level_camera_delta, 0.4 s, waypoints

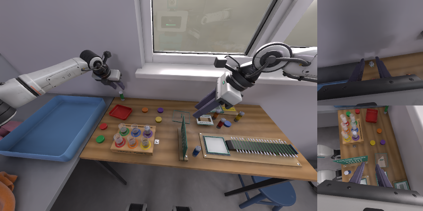R 165 327 305, -40 90 16, 38 0 92, 42. L -251 383 561, 6 85 53, 99 0 -11, 43. Base. Camera 489, 0 70 72, 100 0 0

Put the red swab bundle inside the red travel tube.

R655550524500480499500 L500500500 B500500500
